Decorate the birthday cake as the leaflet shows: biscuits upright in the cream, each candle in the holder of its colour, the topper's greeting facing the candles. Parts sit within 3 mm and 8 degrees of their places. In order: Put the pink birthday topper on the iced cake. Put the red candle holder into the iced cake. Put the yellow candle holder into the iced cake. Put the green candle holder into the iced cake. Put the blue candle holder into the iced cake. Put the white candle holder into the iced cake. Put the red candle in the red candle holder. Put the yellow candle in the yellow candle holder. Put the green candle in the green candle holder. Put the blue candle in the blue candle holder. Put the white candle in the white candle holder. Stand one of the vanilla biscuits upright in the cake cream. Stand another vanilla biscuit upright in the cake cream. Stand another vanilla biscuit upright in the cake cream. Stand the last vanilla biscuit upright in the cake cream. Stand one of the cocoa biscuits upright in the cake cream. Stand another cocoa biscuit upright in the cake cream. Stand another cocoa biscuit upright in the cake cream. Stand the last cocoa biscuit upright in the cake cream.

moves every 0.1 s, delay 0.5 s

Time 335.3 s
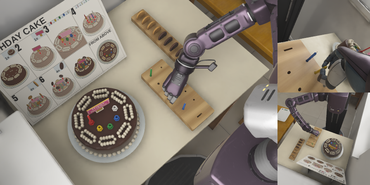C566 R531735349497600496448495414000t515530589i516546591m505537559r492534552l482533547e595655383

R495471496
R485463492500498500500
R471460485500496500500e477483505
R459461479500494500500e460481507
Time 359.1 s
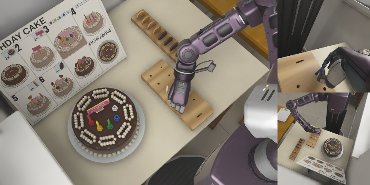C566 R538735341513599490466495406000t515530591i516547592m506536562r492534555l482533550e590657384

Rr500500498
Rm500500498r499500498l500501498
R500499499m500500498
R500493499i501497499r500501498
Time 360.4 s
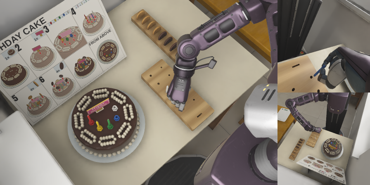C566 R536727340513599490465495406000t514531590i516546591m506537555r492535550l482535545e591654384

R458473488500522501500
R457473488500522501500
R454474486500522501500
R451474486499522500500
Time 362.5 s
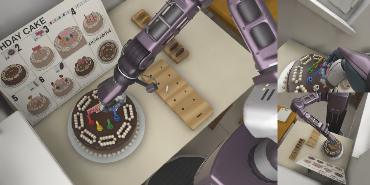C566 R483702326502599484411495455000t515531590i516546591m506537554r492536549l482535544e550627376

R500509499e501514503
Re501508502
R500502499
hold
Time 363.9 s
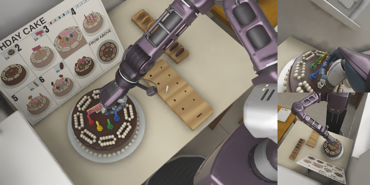C566 R483709327502598483411494455000t515531590i516546591m506537554r492536549l482535544e550634378

R500505499
R500504499
hold
hold
hold
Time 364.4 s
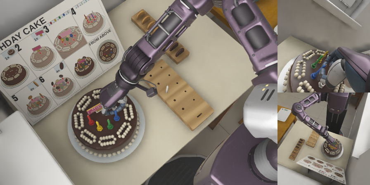C566 R483711327502598483411494455000t515531590i516546591m506537554r492536549l482535544e549635378

hold
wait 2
R500501498
hold
hold
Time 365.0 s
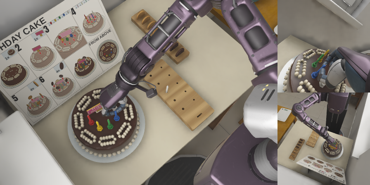C566 R483712327502598483411494455000t515531590i516546591m506537554r492536549l482535544e549636378

R500500499
hold
Rt500502500i500498499
Rt500500499i500499500
Rt500498500i500502500
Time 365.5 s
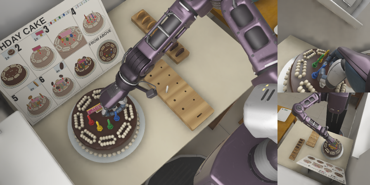C566 R483712326502598483411494455000t515531590i516546591m506537554r492536549l482535544e549636378

Rt500496500i499504500
Rt500496500i499504500
Rt500498500i499504500m500500501r500500501l500500501
Ri500503500m500499504
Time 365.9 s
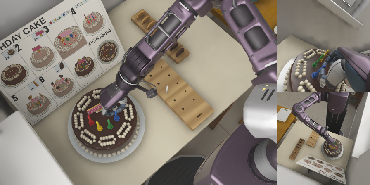C566 R483712327502598483411494455000t515531590i516546591m506537554r492536549l482535544e549636378

Rm500499506r500497503l501498503
Rt500499500i500501500m499500505r500498503l501498503
Rm499500504r500499503l500500502
Rr500500502l500500501
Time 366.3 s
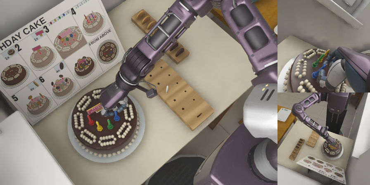C566 R483712327502598483411494455004t515527590i515550591m506537554r492536549l482535544e549636378

Rr500500502l500500501
Rr500500502l501499502
R500499499i500501500l500500501
R500494499r500500501l500500501
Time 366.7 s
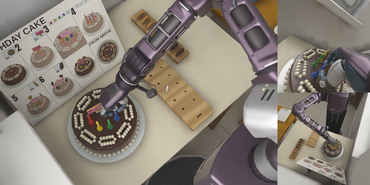C566 R483712327502598483411494455005t515526590i515552591m505537560r492533552l482533547e549636378

R501487499l500500501
R504482502t500500501r500500501
R510482506501499500500
R521489514502498500500
R532498522503497501500e537497511
R540508528504497502500e547510513
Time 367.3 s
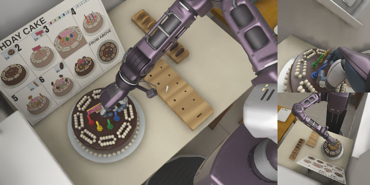C566 R483711327502598483411494455006t515526590i515553591m505536562r492533555l482533549e549636378

R543514531504496502500e555519513
R544520531505495502500e557526510
R544522531506495503500e558528505
R544524530506495503500
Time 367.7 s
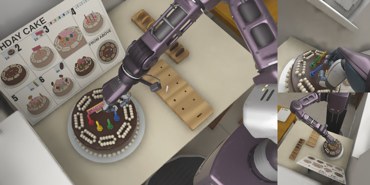C566 R488705331502599484412495454007t515526591i515554591m505536562r492533556l482533550e559632381

R542525530505495502500
R539525528504496502500
R534525525504497501500
R525522518
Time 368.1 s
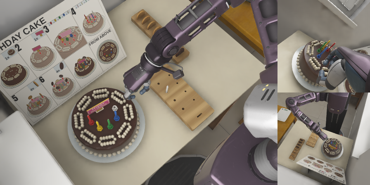C566 R502710341500599489414494450007t515526591i515554591m505536562r492533556l482533550e574638384

R515519511
R506514505
R502509502
R500504500
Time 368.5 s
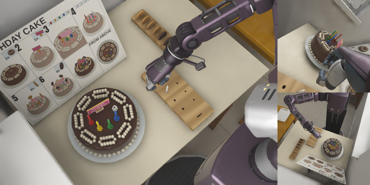C566 R517719353496600495417494444007t515526591i515554591m505536562r492533556l482533550e594646384

hold
R499500498
hold
hold
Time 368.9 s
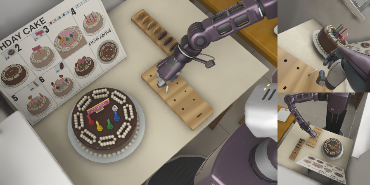C566 R525727359496600497418495443007t515526591i515554591m505536562r492533556l482533550e600650382

R499502498
R499505496
R500509495
R500511496500500501500
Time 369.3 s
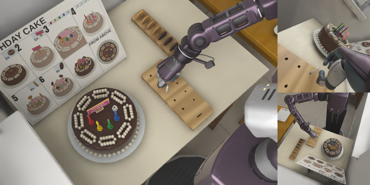C566 R525728359496600497418495443007t515526591i515554591m505536562r492533556l482533550e600651382

R500512497
R500512498
R499511499
R499508499
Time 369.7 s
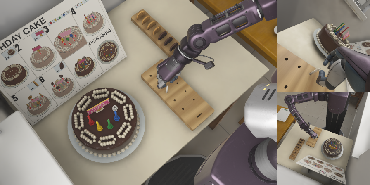C566 R524729358496600497418495443007t515526591i515554591m505536562r492533556l482533550e599651382

R499504499
hold
R500500499
hold
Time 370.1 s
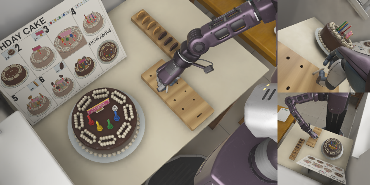C566 R525734357495600497418494443007t515526591i515554591m505536562r492533556l482533550e598654382

hold
Rt500504500i500495500
hold
Rt500504500i500495500
Ri501495500
Rt500502500i501495500
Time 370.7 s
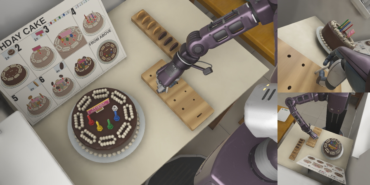C566 R524735357495600497418494443007t515526591i515554591m505536562r492533556l482533550e597655383

Rt500503500i501495500
Rt500500499i500499499
Rt500503497i500498497m500500498r500500498l500501498
Rm500500497l501500498
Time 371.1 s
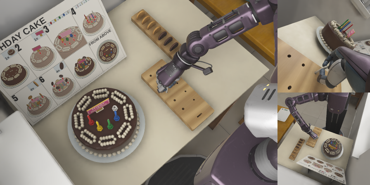C566 R524735357495600497418494443000t515530591i515548592m505536562r492533556l482533550e597655383

Rt501504498i501496498r500500497l501500498
Rm500500497l501500498
Ri500496499r500500498l500500498
Rt500503499i500497499m500500498r500500498
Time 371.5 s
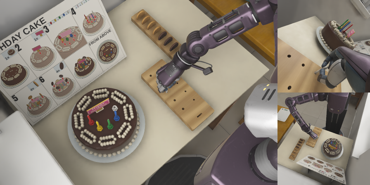C566 R524735357495600497418494443000t514530591i516546592m505536562r492533556l482533550e597655383

R500499499r500501498l500501499e498496501
R500493499e499493501
R499486499e503492500
R496479497e508493499
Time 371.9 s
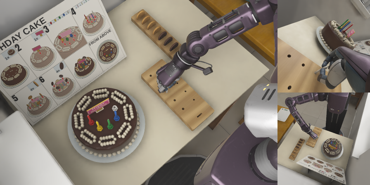C566 R524735357495600497418494443000t515530590i516546591m505536558r492533553l483533547e597655383

R491474494500501500500e505495499
R481469488500504499500
R470465483500507499500
R460463479500509500500
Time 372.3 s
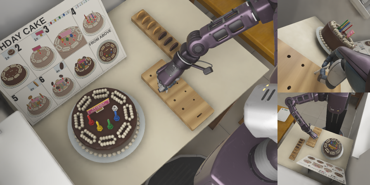C566 R524734357495600497418494443000t515530590i516546592m505536557r492534551l482534546e597653383

R457463477500511500500
R456463476500513500500
R455464475500514500500
R454466474500513500500
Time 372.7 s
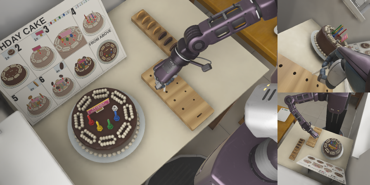C566 R520724355496600497416495445000t515530590i516546592m505536557r492534551l482534546e598651383

R453469475499512501500
R456475476499510501500
R460483479500507501500
R471495484500504500500e467498493
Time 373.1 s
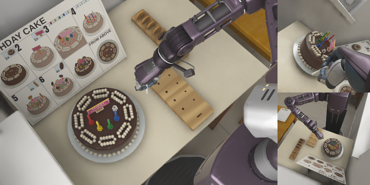C566 R504710347496600498410495457000t514530590i516546592m505536557r492534551l482534546e585645385

R482505490e479503495
R492509495e491505498
R498509497e496505499
Re498503499
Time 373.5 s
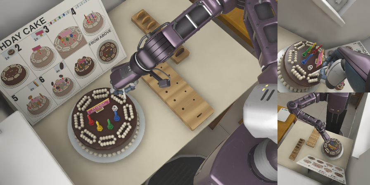C566 R488700338495600498404495471000t514530590i516546592m505536557r492534551l482534546e568643384

hold
hold
hold
hold
